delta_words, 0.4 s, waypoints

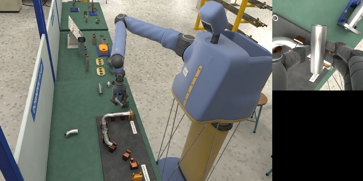R -47 1104 1289, 1 100 0, 78 0 63, 26, tips 0 -25 175, 15 23 178, -15 24 177. Base. Camera 1240, 5 60 80, 100 -8 0

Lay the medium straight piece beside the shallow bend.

R right 12 near 150 tipnear 1 ccw 9 close 15t500517493i500485495m500486496 B500500500
